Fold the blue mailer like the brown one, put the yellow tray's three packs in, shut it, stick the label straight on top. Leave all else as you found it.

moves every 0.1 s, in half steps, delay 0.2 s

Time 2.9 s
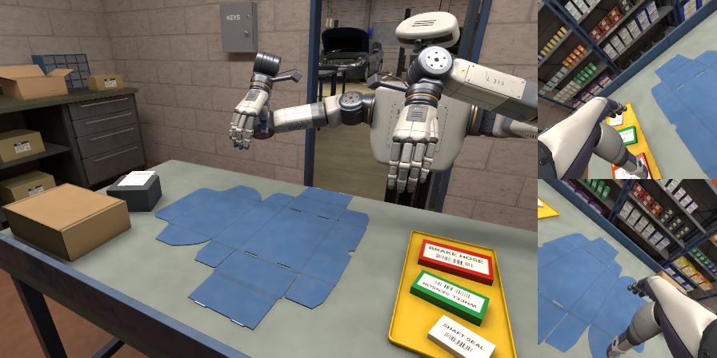C523 R489563465500600500453500412096t515488623i521606624m504606625r487607622l472604602e492571546 L564562396500600500548500588096t515512623i521394624m504394625r487393622l472396602e654538401

hold
R500496500 L500496500
R500486500e500486500 L500486500e500486500
R500470500e499470502 L500470500e500470500
R500456500e499458497 L500456500e500458500
R502450501e499456493 L502448501e499454502
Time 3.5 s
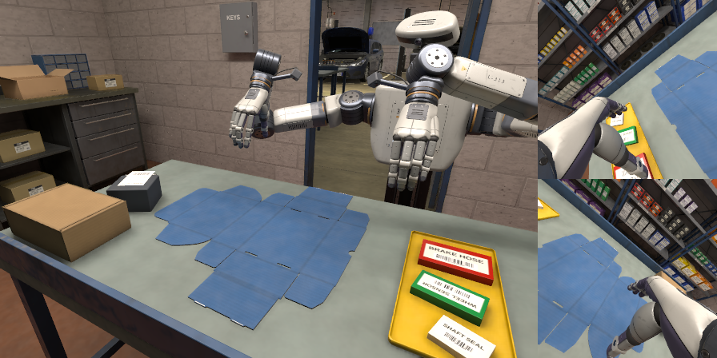C523 R489561465500600500453500412096t515488623i521606624m504606625r487607622l472604602e492570546 L564560396500600500548500588096t515512623i521394624m504394625r487393622l472396602e654537401

R500452500e498458495 L500452500e499456502
R500462500e500464500 L500464500e500464500
R500464500e502464501 L500466500e500464500
R500458500e500458500 L500458500e500458500
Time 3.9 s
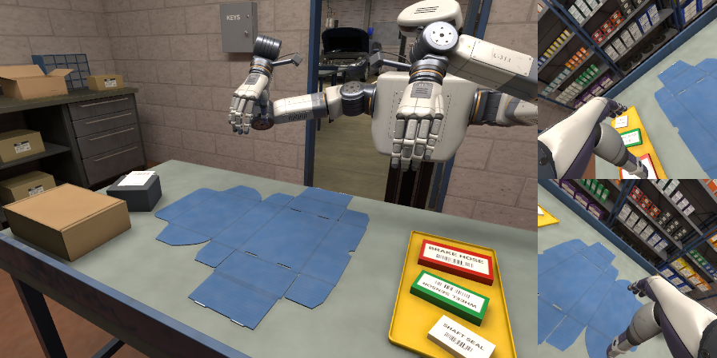C523 R489550465500600500453500412096t515488623i521606624m504606625r487607622l472604602e492559545 L564549396500600500548500588096t515512623i521394624m504394625r487393622l472396602e654527401

R500458500e500458500 L500458500e500458500
R500460500e500460500 L500460500e500460500
R500462500e502462501 L500462500e500462500
R500458500e500458500 L498458499e500458500
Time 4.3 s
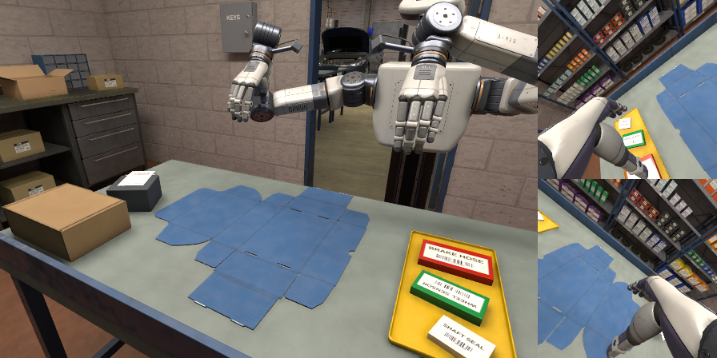C523 R489542465500600500453500412096t515488623i521606624m504606625r487607622l472604602e492551545 L565541396500600500548500588096t515512623i521394624m504394625r487393622l472396602e654518401

R500460500e500458500 L500458500e500458500
R500460500e500458500 L500458500e500458500
R500468500e501462507 L500468500e501464498
R500480500e502470510 L500482500e501474498
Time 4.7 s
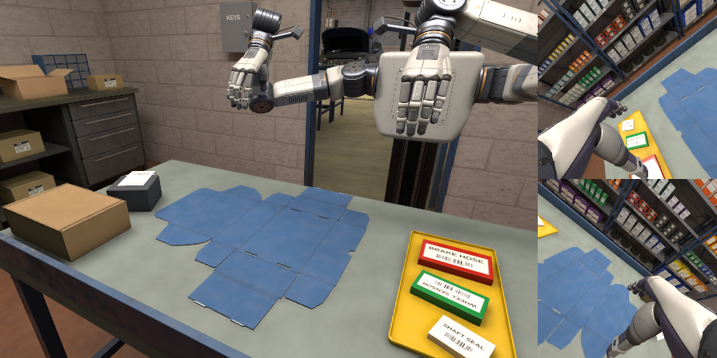C523 R489534465500600500453500412096t515488623i521606624m504606625r487607622l472604602e492543545 L564532396500600500548500588096t515512623i521394624m504394625r487393622l472396602e654510401

hold
hold
hold
hold
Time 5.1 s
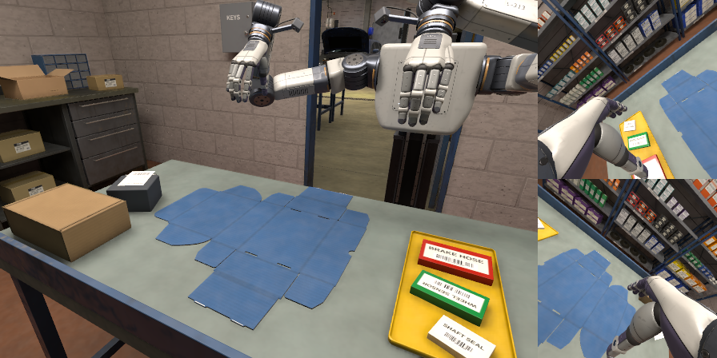C523 R489531465500600500453500412096t515488623i521606624m504606625r487607622l472604602e492539546 L564530396500600500548500588096t515512623i521394624m504394625r487393622l472396602e654507401

hold
hold
B500493498
B500482496
B500467493
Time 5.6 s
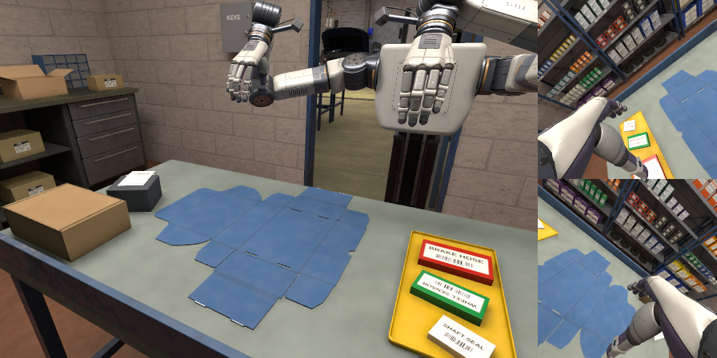C523 R489531465500600500452500412096t515488623i521606624m504606625r487607622l472604602e492539547 L564530396500600500548500588096t515512623i521394624m504394625r487393622l472396602e654507401

B500455490
B501445487
R494502504 B501438486
B502433485
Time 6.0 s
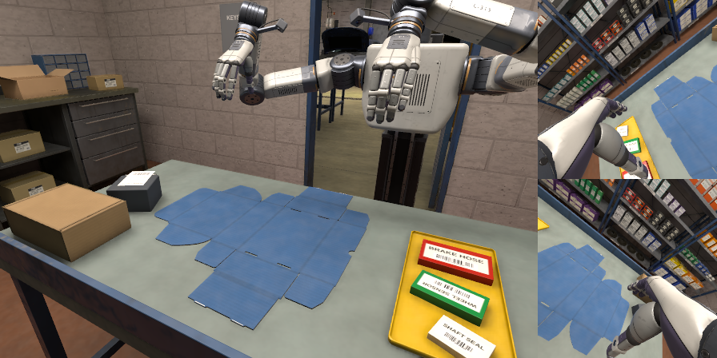C523 R475531475500600500451500413096t515488623i521606624m504606625r487607622l472604602e482539554 L549530404500600500549500587096t515512623i521394624m504394625r487393622l472396602e642507406

B503433485
B503435485
B503440486
B504447488
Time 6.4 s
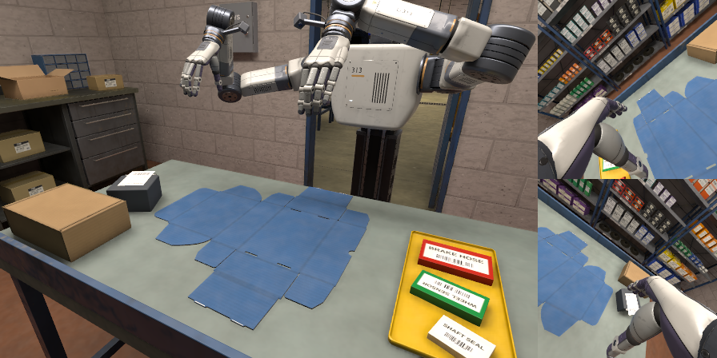C523 R449531494500600500447500415096t515488623i521606624m504606625r487607622l472604602e460539572 L520530420500600500553500585096t515512623i521394624m504394625r487393622l472396602e614507417

B504457490
B503469493
B501482496
hold
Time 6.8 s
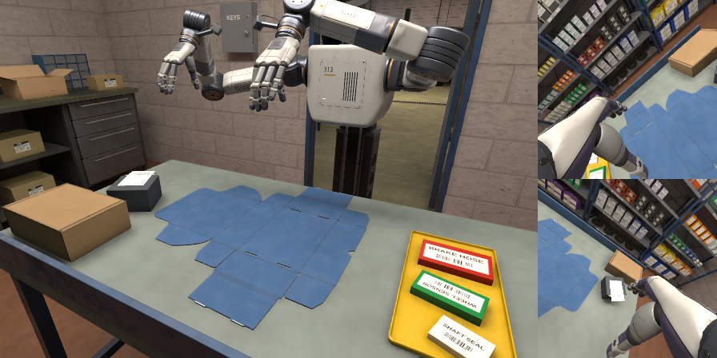C523 R427531510500600500444500417096t515488623i521606624m504606625r487607622l472604602e439539590 L495530434500600500556500583096t515512623i521394624m504394625r487393622l472396602e586507429

hold
hold
hold
hold
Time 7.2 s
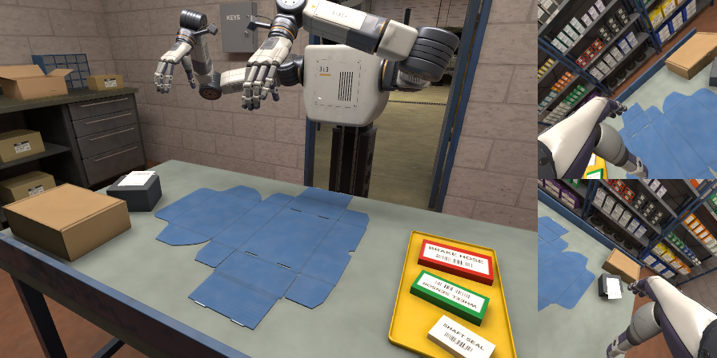C523 R427531510500600500444500417096t515488623i521606624m504606625r487607622l472604602e438539591 L495530434500600500556500583096t515512623i521394624m504394625r487393622l472396602e585507430

hold
hold
hold
hold
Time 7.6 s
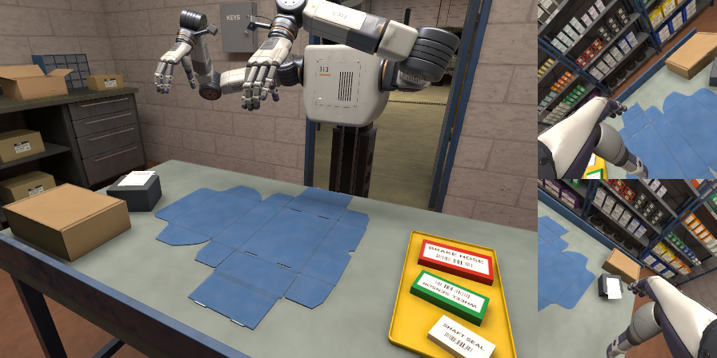C523 R426531511500600500444500417096t515488623i521606624m504606625r487607622l472604602e438539591 L495530435500600500556500583096t515512623i521394624m504394625r487393622l472396602e585507430

hold
hold
Lt514491502i501494498m500497500
Lt545465498i502482491m500486497r499494498l499499499
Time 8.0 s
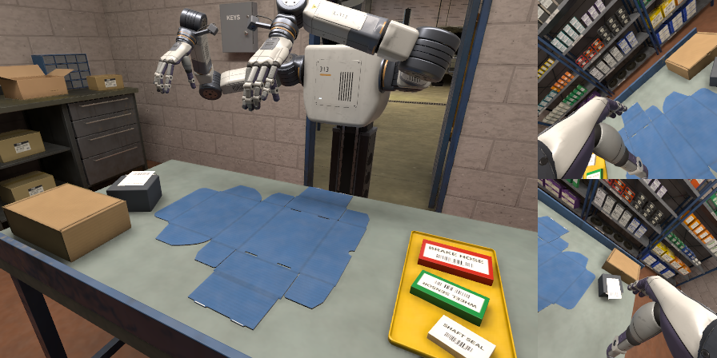C523 R427531511500600500444500417096t515488623i521606624m504606625r487607622l472604602e438539591 L495530434500600500556500583096t515512623i521394624m504394625r487393622l472396602e585507430

Lt560434481i504473484m500477494r498484493l497496498
Lt542413461i505469477m500465485r496469483l493489492
Lt502417453i503480483m500471483r496475485l489481483
Lt480445467m500479484r497480484l492487488
